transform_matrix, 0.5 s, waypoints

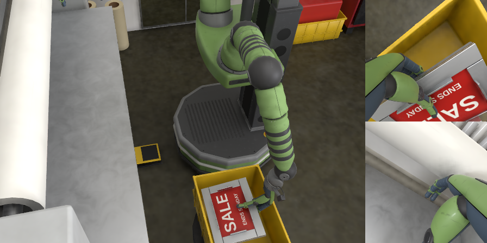R 660 81 1181, 0 0 -100, 100 0 0, 118, tips 15 -28 141, 23 110 144, 6 110 144. L 188 754 627, 83 -5 -55, 55 -4 83, 26, tips 14 -20 147, 24 -61 144, 6 -61 145. Camera 549 1367 1930, -13 -64 -76, -98 21 -1
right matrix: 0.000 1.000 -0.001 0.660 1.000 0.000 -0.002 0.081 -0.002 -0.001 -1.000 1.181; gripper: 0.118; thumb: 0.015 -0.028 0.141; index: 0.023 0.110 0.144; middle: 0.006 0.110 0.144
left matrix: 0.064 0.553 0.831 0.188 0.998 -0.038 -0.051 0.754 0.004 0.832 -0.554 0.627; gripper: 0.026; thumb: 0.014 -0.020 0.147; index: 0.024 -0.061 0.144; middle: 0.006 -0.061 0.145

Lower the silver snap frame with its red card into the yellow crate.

right matrix: 0.000 1.000 0.000 0.660 1.000 0.000 -0.001 0.081 -0.001 0.000 -1.000 1.181
left matrix: 0.059 0.606 0.794 0.189 0.998 -0.040 -0.043 0.754 0.006 0.795 -0.607 0.510; gripper: 0.012; thumb: 0.015 -0.030 0.147; index: 0.022 -0.047 0.139; middle: 0.006 -0.052 0.141
